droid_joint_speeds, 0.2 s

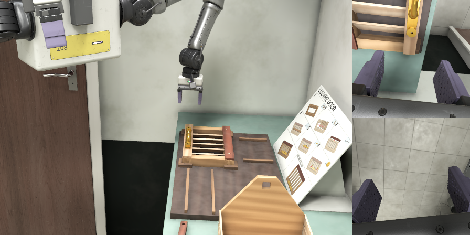R joints 117 50 -91 102 -73 98 -15, 502 -251 631, 13 6 -99, 93 -36 10, 94. L joints -8 109 -74 139 15 -31 -144, 89 461 206, 0 1 -100, -71 -70 0, 70. Torso joints 526. Base. Camera 1348 -591 840, -72 56 -40, 61 79 2

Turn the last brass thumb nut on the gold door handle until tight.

done
